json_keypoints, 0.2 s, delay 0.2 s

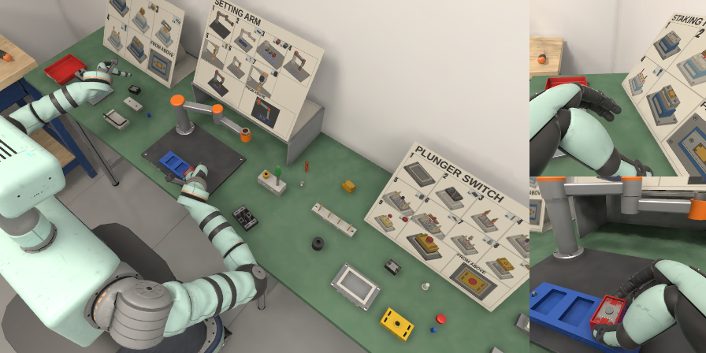R 433 100 40, -1 71 -70, 100 1 0, 20, tips 14 17 104, 14 61 105, 5 38 53. L 546 544 147, 77 5 -63, 7 -100 0, 68, tips 13 1 105, 18 -79 105, 3 -79 106. Base. Camera 66 -523 1089, 41 34 -85, 63 -77 0
{"right": {"points": [433.6, 14.4, 123.9, 412.4, 99.7, 39.8, 452.7, 100.3, 39.9], "thumb": [13.7, 16.6, 104.3], "index": [13.5, 61.3, 105.2], "middle": [5.2, 37.8, 52.5]}, "left": {"points": [453.3, 537.1, 223.2, 549.1, 499.9, 147.3, 543.1, 587.5, 147.5], "thumb": [13.1, 1.3, 104.7], "index": [17.8, -79.0, 105.4], "middle": [3.5, -79.1, 105.7]}, "base": [0.0, 0.0, 0.000]}

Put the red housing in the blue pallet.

{"right": {"points": [433.4, 14.4, 117.5, 419.8, 99.9, 33.4, 444.9, 100.2, 33.5], "thumb": [15.7, 37.2, 99.2], "index": [15.6, 41.3, 99.1], "middle": [5.2, 37.3, 53.2]}, "left": {"thumb": [13.1, 1.2, 104.6], "index": [17.9, -79.5, 105.4], "middle": [3.5, -79.3, 105.7]}, "base": [0.0, -0.1, 0.000]}
